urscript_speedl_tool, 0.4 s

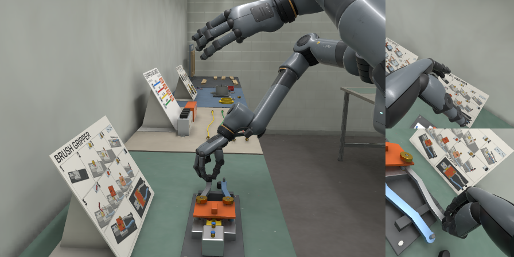R 53 439 1168, -2 100 -4, -96 -3 -28, 12, tips 16 29 123, 24 58 125, 6 58 125, -14 43 56. L 61 5 851, -48 55 68, 80 -4 60, 96, tips 17 13 122, 29 -106 123, 6 -107 125, -18 -107 121. Base. Camera 505, 0 23 97, 100 0 0

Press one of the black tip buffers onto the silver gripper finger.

speedl(in_tool([0.000, 0.001, -0.008, 0.00, 0.00, 0.00]), a=5) # right
rq_move(254) # right
set_thumb([0.000, 0.000, 0.000]) # right
set_index([0.000, 0.000, 0.000]) # right
set_middle([0.000, 0.000, 0.000]) # right
set_ring([0.000, 0.000, 0.000]) # right
speedl(in_tool([0.000, 0.000, 0.000, 0.00, 0.00, 0.00]), a=5) # left
rq_move(0) # left
set_thumb([0.000, 0.000, 0.000]) # left
set_index([0.000, 0.000, 0.000]) # left
set_middle([0.000, 0.000, 0.000]) # left
set_ring([0.000, 0.000, 0.000]) # left
set_base([0.000, 0.000, 0.000])
